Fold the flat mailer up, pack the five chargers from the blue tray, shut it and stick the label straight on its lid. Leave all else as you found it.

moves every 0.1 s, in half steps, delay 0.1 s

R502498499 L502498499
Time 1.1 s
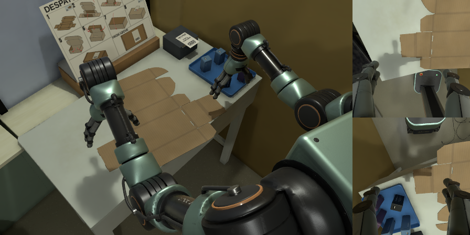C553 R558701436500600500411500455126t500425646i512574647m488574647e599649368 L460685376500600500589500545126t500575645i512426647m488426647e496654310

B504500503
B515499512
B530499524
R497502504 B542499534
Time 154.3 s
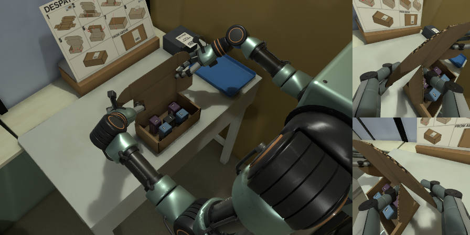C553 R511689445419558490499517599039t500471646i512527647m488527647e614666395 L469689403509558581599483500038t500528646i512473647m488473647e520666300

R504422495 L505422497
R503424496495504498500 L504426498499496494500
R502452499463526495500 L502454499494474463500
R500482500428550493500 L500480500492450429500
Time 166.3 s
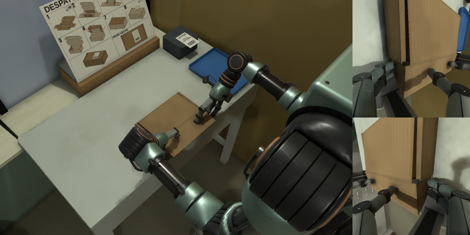C553 R532716413453580463553559561066t500458645i512541647m488541646e616669378 L502716382537580547561441553067t500543645i512459647m488459647e536669298

R499502498 L503500501
R498502496 L503502501
R498502496
L502502499
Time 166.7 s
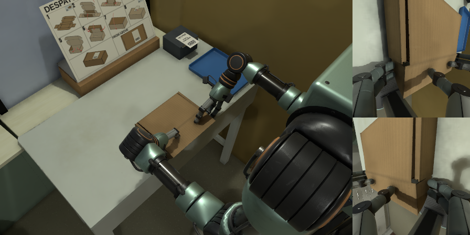C553 R532717413453580463553559561066t500458645i512541647m488541646e616669378 L502717382537580547561441553067t500543645i512459647m488459647e536669298

R502500499
R503502501t500500501
R504502503 L502502499t500499501
R503504501 L500506500
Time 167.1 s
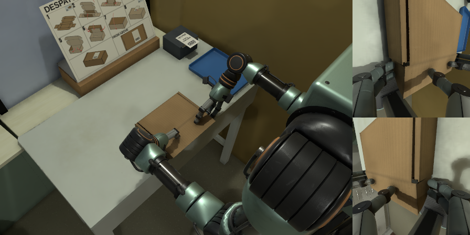C553 R532718413453580463553559561067t500458646i512541647m488541646e616669378 L502717382537580547561441553067t500543645i512459647m488459647e536669298

R500508500t500501500 L499508498
R498508501 L496508497
R498508501 L496508497t500499500
R498508501t500502500 L497508499
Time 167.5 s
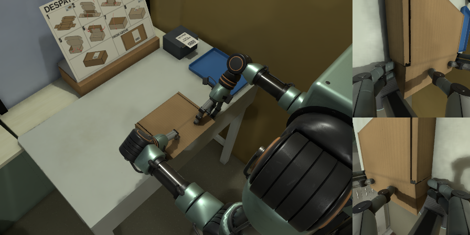C553 R532719413453580463553559561068t500456646i512541647m488541646e616669379 L501719382537580547561441553068t500544646i512459647m488459647e535669298

Rt500502500i500499500 Lt500497500i500502500m500502500
Rt500505499i500497499m500496500 Lt500493499i500505499m500505499
Rt500507499i500495499m500495500
Ri500496500
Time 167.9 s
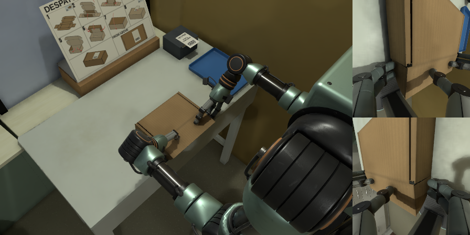C553 R532719413453580463553560561068t500456645i512540646m488540646e616669379 L501719382538580547561440552066t500545645i512461646m488461646e535669298

Rt500507500m500497500 Li500502500m500502500
R499500498 L499500498
R499484498t500505500i500498500m500499500 L499484498t500494500i500500501m500500501
R499466498t500504500i500499500 L499466498t500496500
R498454501t500503500i500497500m500498500 L500454500t500497500i500499500m500499500
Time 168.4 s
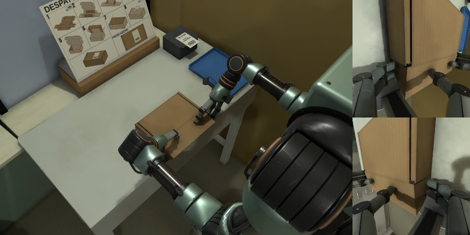C553 R532717413453580463553559561063t500459645i512539647m488539646e616669378 L501717382537580547561441553062t500541645i512462647m488462647e535669298

R499450503i500501500m500501500 L498450501t500499500
R498450505t500500501 L495448503t500500501
R497452506 L493452504t500501500i500499500m500499500
R497470506t500499500 L495470503t500502500i500498500m500498500
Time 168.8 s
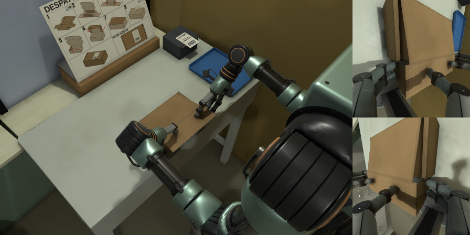C553 R532707414453580464553559561062t500460645i512539647m488539646e614668379 L500707383537580547561441553062t500540645i512461646m488461646e534669299

R499488503t500498500i500501500m500501500 L498488501t500502500
Rm500501500
Ri500501500
hold
